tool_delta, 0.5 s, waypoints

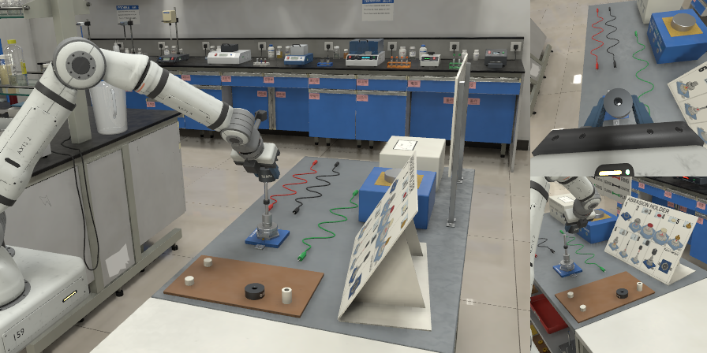R -12 461 1400, 28 72 63, 92 -1 -39, 44. Base. Camera 677, -1 32 95, 100 4 0

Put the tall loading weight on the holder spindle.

R520476539500500500491 B500500500
